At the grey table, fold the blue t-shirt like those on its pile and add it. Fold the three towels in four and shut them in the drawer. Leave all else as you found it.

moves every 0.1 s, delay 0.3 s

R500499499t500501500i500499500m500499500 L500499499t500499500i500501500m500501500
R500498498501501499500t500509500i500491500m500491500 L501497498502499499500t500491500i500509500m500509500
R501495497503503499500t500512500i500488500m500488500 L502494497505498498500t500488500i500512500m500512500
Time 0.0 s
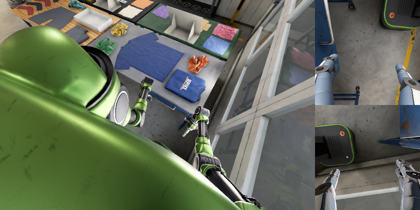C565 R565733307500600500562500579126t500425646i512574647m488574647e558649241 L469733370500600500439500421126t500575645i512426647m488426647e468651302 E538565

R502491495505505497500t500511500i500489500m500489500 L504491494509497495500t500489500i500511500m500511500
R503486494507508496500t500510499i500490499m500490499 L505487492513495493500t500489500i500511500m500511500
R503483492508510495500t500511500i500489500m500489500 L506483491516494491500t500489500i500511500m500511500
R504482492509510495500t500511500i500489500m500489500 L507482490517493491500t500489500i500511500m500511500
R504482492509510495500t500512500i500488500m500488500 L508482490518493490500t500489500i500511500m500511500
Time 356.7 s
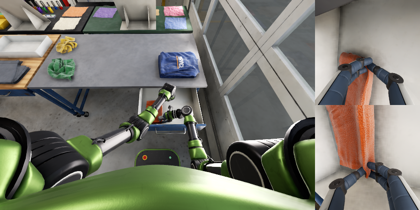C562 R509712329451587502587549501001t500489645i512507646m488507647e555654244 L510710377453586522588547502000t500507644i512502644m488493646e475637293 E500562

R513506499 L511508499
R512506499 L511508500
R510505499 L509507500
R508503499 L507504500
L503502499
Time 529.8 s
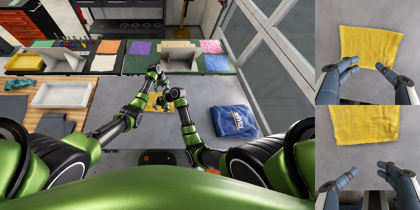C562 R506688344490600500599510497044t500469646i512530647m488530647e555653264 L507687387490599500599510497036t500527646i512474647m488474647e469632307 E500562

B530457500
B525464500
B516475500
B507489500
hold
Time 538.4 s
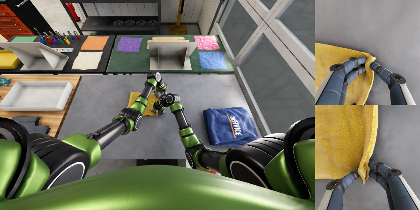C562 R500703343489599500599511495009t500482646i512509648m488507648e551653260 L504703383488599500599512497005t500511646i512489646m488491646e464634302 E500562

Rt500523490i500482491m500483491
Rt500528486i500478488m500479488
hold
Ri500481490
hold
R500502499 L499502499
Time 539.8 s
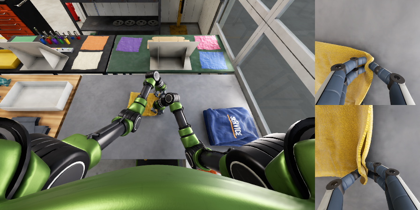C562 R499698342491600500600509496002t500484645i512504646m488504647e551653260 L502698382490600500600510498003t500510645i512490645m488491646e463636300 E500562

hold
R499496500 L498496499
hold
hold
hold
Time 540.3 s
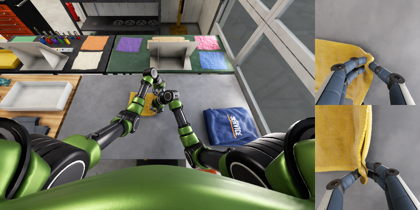C562 R499693342493600500600507497002t500484645i512504646m488504647e550653261 L500693382493600500600507499003t500510645i512490645m488491646e461637300 E500562

R499494498501500499500 L498494499
R497488498 L496487498501500499500
R494479497502499498500 L493478498502500498500
R491473497502499498500 L490471497502500498500
R490469497503499497500 L489467497502499498500
R490467496503499498500 L488465496502499498500
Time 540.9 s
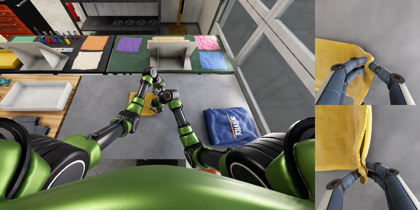C562 R498690342494600501600506497002t500484645i512504646m488504647e550653262 L499689382494600501600506499003t500510645i512490645m488491646e460637299 E500562

R490467496503499498500 L488465496503499497500
R491467497503499498500 L488465497
R491467497503499497500 L488465497502500497500
R491468496503499497500 L488466497502500498500
R492472497503499498500 L490470497502500498500
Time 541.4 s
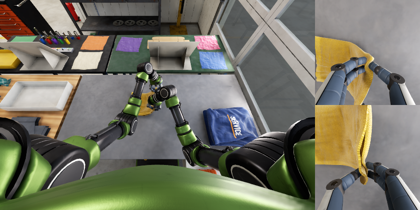C562 R494676341497600505600503499002t500484645i512504646m488504647e547652265 L495675381497600504600503500003t500510645i512490645m488491646e458639297 E500562

R493479497 L493477497
R496487498501499499500 L496486498501499499500
L498493498
hold
hold
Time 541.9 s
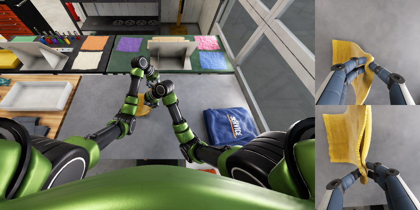C562 R491666340500600509600500500002t500484645i512504646m488504647e544651268 L491664380500600507600500500003t500510645i512490645m488491646e456639297 E500562

hold
R500498499 L500498499
R500493499e500494501 L500493499e500493502
R500485499e500486500 L500485499e500485502
R500476499e500478501 L500476499e500477502
R500469498e499474502 L500469499e500473503
R500468498e499473503 L500468499e500472503
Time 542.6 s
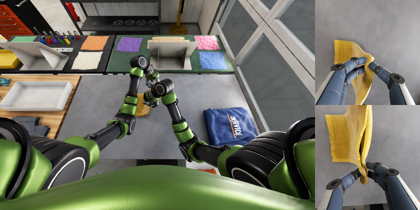C562 R491665340501600509600499500002t500484645i512504646m488504647e544650269 L491663380500600507600500501003t500510645i512490645m488491646e456638297 E500562

R500470499e499473502 L500470499e500472502
R500473499e500473501 L500473499e500472501
R501473499e500473501 L500472499e500472501
R501473499e500473500 L500473499e500472501
R500473499e500473500 L500472499e500472501
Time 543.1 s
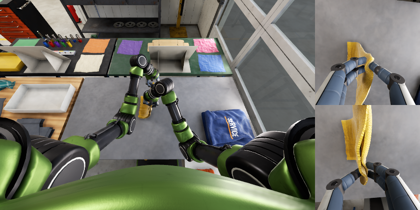C562 R491663340501600509600499500002t500484645i512504646m488504647e544650269 L491661380500600507600500501003t500510645i512490645m488491646e456638298 E500562

R500472499e500473501 L500472499e500472501
R500472499e500473501 L500472499e500472501
R500474499e500473500 L500474499e500473501
R500479499e501474498 L500479499e500474499
R500487499e501482498 L501487499e500482499
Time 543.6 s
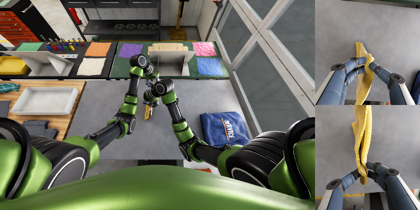C562 R491663340501600509600499500002t500484645i512504646m488504647e544650269 L491661380500600507600500501003t500510645i512490645m488491646e456638298 E500562

hold
hold
L500499499
hold
hold
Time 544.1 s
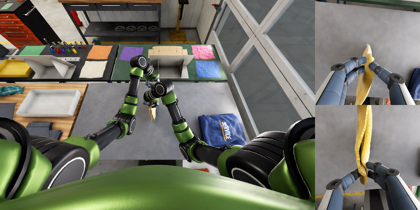C562 R491665340501600509600499500002t500484645i512504646m488504647e544651269 L491663380500600507600500501003t500510645i512490645m488491646e456639297 E500562

hold
R500499498
hold
hold
hold
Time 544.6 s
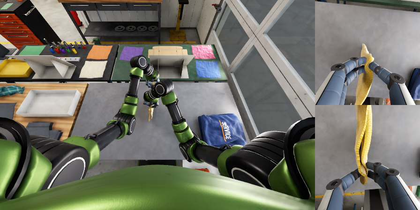C562 R491665340501600509600499500002t500484645i512504646m488504647e544651269 L491663380500600507600500501003t500510645i512490645m488491646e456639297 E500562

hold
hold
hold
hold
B496500500
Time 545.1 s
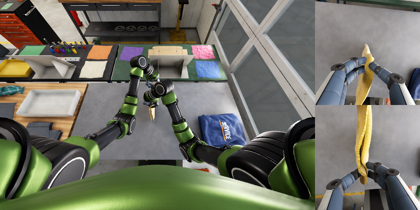C562 R491665340501600509600499500002t500484645i512504646m488504647e544651268 L491663380500600507600500501003t500510645i512490645m488491646e456639297 E500562

B488500500
B479500500
B470499500
L500496494 B462499500
B454499500
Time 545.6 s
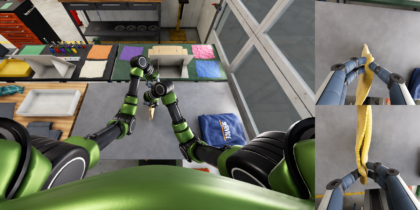C562 R491665339501600508600499500002t500484645i512504646m488504647e544651265 L491664379500600507600500501003t500510645i512490645m488491646e456639293 E500562

B448499500
B442499500
B438499500
B434499500
B432499500
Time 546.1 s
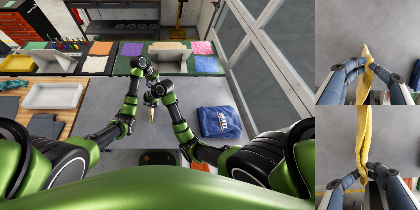C562 R491665339501600509600499500002t500484645i512504646m488504647e544651265 L491663379500600507600500501003t500510645i512490645m488491646e456639293 E500562

B430499500
B429498500
B430498500
B433499500
B437499500
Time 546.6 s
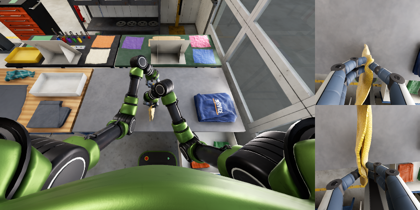C562 R491665340501600509600499500002t500484645i512504646m488504647e544651264 L491663380500600507600500501003t500510645i512490645m488491646e456639293 E500562

B441499500
B446499500
B453499500
B460499500
B468499500
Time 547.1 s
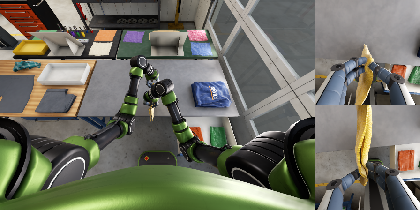C562 R491665341501600509600499500002t500484645i512504646m488504647e544651267 L491663381500600507600500501003t500510645i512490645m488491646e456639296 E500562

B476500500
B486500500
B494499500
B498494500
B497486500
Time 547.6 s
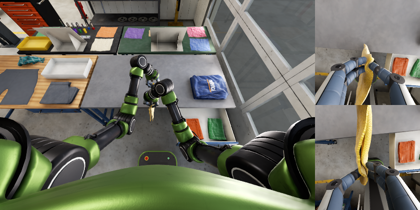C562 R491665341500600509600499500002t500484645i512504646m488504647e544651270 L491663381500600507600500501003t500510645i512490645m488491646e456639299 E500562

B494475500
B490465501
B487456501
B485448501
B485442500
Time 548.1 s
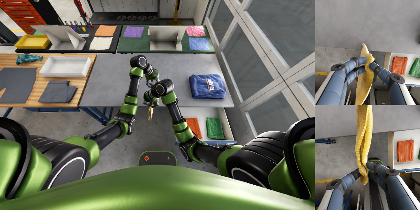C562 R492665339501600508600499500002t500484645i512504646m488504647e549651266 L492663379500600507600499501003t500510645i512490645m488491646e461639295 E500562

B484438501
B483436501
B483436501
B483437500
B484439500
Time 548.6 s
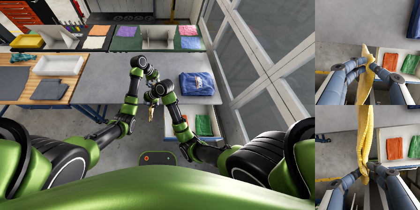C562 R491665340501600509600499500002t500484645i512504646m488504647e548651268 L491663380500600507600500501003t500510645i512490645m488491646e460639296 E500562

B485443501
B487449501
B488456501
B491465500
B493475500
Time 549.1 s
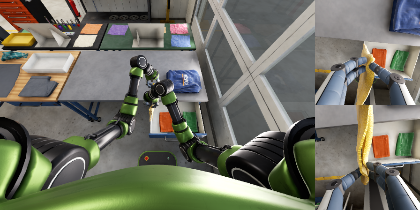C562 R490665340500600509600500500002t500484645i512504646m488504647e546651268 L490663380500600507600500501003t500510645i512490645m488491646e457639297 E500562

B496485500
hold
hold
hold
hold
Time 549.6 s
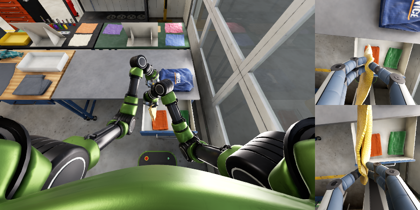C562 R490665340500600509600500500002t500484645i512504646m488504647e542651269 L490663380500600507600500501003t500510645i512490645m488491646e454639298 E500562

hold
hold
hold
hold
hold
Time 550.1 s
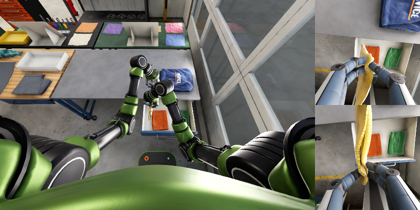C562 R491665340501600509600499500002t500484645i512504646m488504647e545651268 L491663380500600507600500501003t500510645i512490645m488491646e456639297 E500562

hold
hold
R507500497 L507500497
R515501495 L515500495
R526502493501500500500 L526502493501500500500
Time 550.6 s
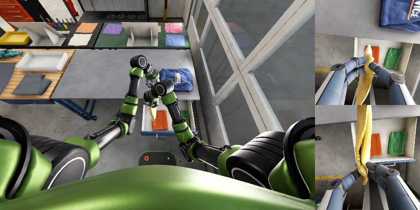C562 R491665340501600509600499500002t500484645i512504646m488504647e544651268 L491663380500600507600500501003t500510645i512490645m488491646e456639297 E500562

R534502492 L534502491
R538503491501500500500 L539503490
R540503491501500500500 L540503490501500500500
R540504491 L540503491
R540504491501500500500 L540503491501500499500
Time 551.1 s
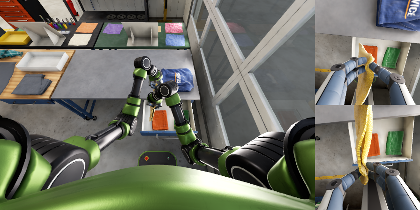C562 R499666338500600509600500500002t500484645i512504646m488504647e549653263 L499664378500600508600500501003t500510645i512490645m488491646e460639296 E500562

R540504490 L539503491502500499500
R540504490501500500500 L539503490
R539504490 L540503490
R538503491501500499500 L539503490
R533502492 L533503492501500499500
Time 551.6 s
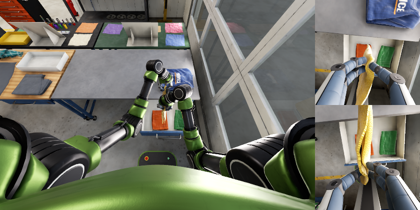C562 R516668335500599511600500500002t500484645i512504646m488504647e554654255 L516666375500600509600500501003t500510645i512490645m488491646e466638295 E500562

R526502493501500499500 L525502494
R515501495 L514501496
hold
L501499498
hold
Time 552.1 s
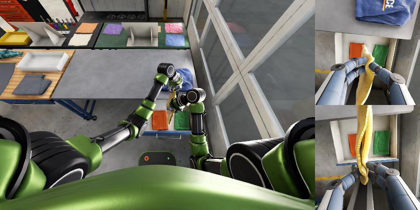C562 R530669332500599512600500500002t500484645i512504646m488504647e555654249 L530667372500599510600500500003t500510645i512490645m488491646e472637294 E500562

hold
hold
hold
R499500499 L499500499
R499504499e500505501 L499504499e501504501
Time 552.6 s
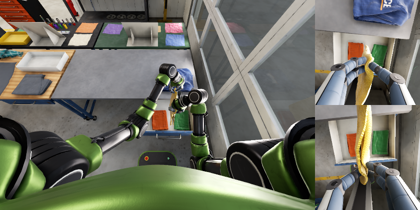C562 R532669332500599512600500500002t500484645i512504646m488504647e555654249 L532667372500599510600499500003t500510645i512490645m488491646e472637294 E500562

R499511499e500512501 L499511499e501511501
R499520499e500520501 L499520499e501519501
R499528499e500525499 L499527499e500524500
R499531499e500526498 L499531499e500526500
R499529499e500526499 L499529499e500526500
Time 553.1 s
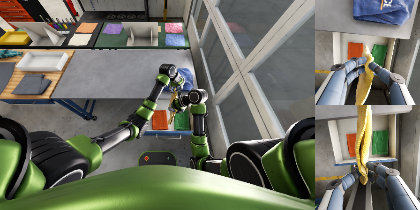C562 R531670332500599512600500500002t500484645i512504646m488504647e555655249 L531668372500599510600499500003t500510645i512490645m488491646e472638294 E500562

R500526499e500526500 L499526499e500525501
R500525499e500526501 L499525499e501525501
R500524499e500526501 L499524499e501525501
R499525499e500526501 L499525499e501525501
R499524499e500526501 L500524499e501525501
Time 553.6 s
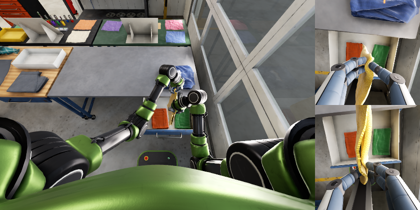C562 R531671332500599512600500500002t500484645i512504646m488504647e555655248 L531669372500599510600499500003t500510645i512490645m488491646e472638294 E500562

R499523499e500526502 L500523498e501525501
R499519499e500526504 L500518498e502524502
Re500519504 L499511499e501517502
R499505499 L499504499
hold
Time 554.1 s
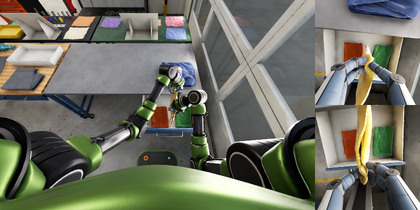C562 R531671332500599512600500500002t500484645i512504646m488504647e555655248 L532669372500599510600499500003t500510645i512490645m488491646e472638294 E500562

L499500499500500500500
hold
hold
hold
hold
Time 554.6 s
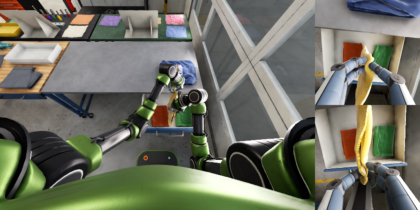C562 R531669332500599512600500500002t500484645i512504646m488504647e555654249 L531667372500599510600500500003t500510645i512490645m488491646e472637294 E500562

hold
hold
hold
hold
hold
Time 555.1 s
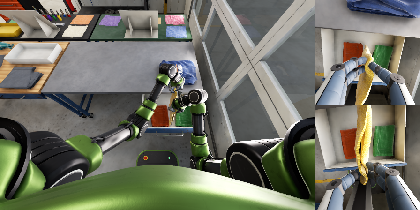C562 R531669332500599512600500500002t500484645i512504646m488504647e555654249 L531667372500599510600500500003t500510645i512490645m488491646e472637294 E500562

hold
hold
hold
hold
R501501499 L500501499
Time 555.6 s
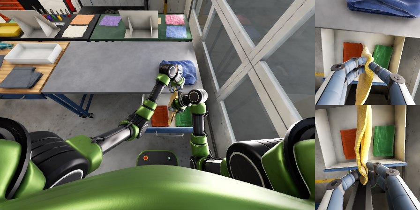C562 R531669332500599512600500500002t500484645i512504646m488504647e555654249 L531667372500599510600500500003t500510645i512490645m488491646e472637294 E500562

R503504499 L501503499
R505508499 L502507500
R506511499500500501500 L503510500
R507513500 L504511500
R508513500 L504511500501500500500
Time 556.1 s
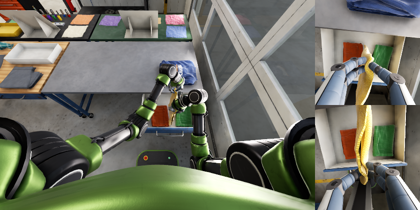C562 R532670332500599512600500500002t500484645i512504646m488504647e555654248 L532668372500599510600500500003t500510645i512490645m488491646e472637294 E500562

R507511500 L503509500
R505508500 L502507500
R502505499 L501505499
R501502499
L500500499
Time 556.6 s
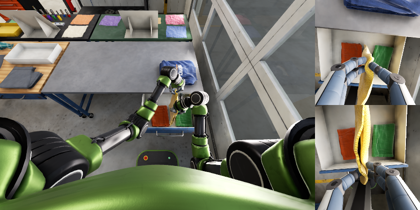C562 R535676332499599512600501500002t500484645i512504646m488504647e555654246 L533673372500599511600500500003t500510645i512490645m488491646e473637294 E500562

hold
hold
hold
hold
R496499499 L495499499
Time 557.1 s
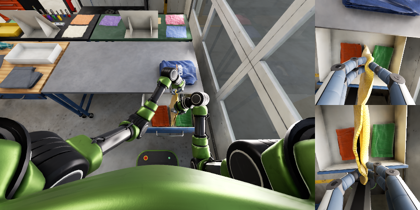C562 R536677332499599512600501500002t500484645i512504646m488504647e555654246 L534674373500599511600500500003t500510645i512490645m488491646e473637294 E500562

R491500499 L491499499500501500500
R486500499 L485500499
R481501499 L481501499
R479500500 L478501500
R478501500500501500500 L477500500
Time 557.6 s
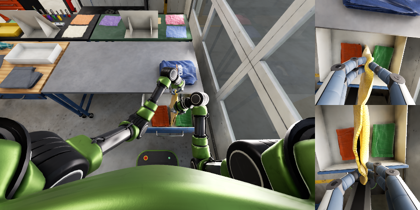C562 R534677332499599512600501500002t500484645i512504646m488504647e555654246 L532674373500599511600500500003t500510645i512490645m488491646e471638294 E500562

R478501499 L476500500
R478501499 L477501499
R478501499 L477501499
R478501500499500500500 L477501499
R479504500 L478504499499500500500
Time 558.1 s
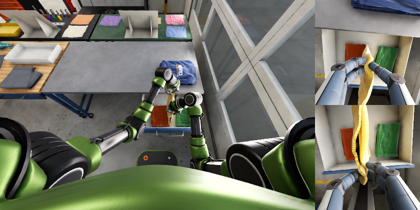C562 R526677332500599512600500499002t500484645i512504646m488504647e555654246 L523674373500599511600500499003t500510645i512490645m488491646e467640292 E500562

R479506500499500501500 L479507499
R480509499499499502500 L480509500
R481510499 L480510500499500500500
R481511499500500503500 L480510499
R481511499500500503500 L481511499
